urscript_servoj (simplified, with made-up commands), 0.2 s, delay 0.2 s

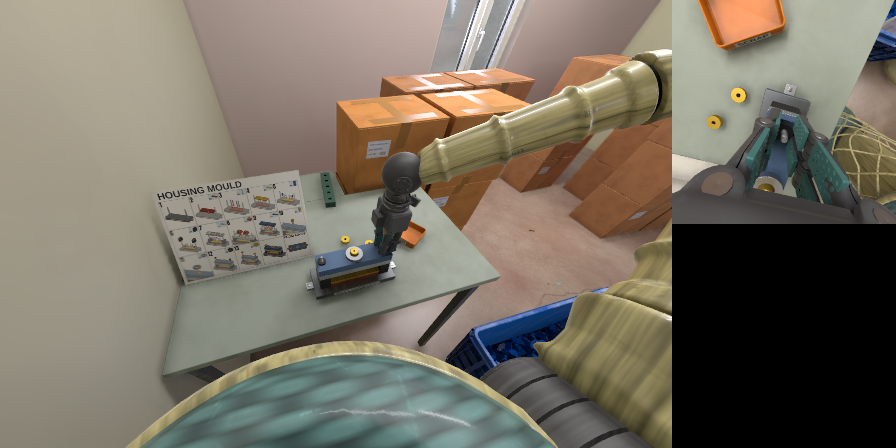R joints 148 50 29 139 106 59 -27, 486 -244 129, 0 0 -100, -100 -5 0, 19. Torso joints 574. Base. Head -13 46. Camera 128 -19 623, 68 -16 -72, -23 -97 0
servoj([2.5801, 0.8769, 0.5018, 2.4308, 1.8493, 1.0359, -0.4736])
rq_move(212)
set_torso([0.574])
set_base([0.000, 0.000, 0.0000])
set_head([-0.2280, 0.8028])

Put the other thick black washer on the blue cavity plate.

servoj([2.5809, 0.8783, 0.5011, 2.4309, 1.8491, 1.0363, -0.4746])
rq_move(171)
set_base([0.000, 0.000, -0.0002])
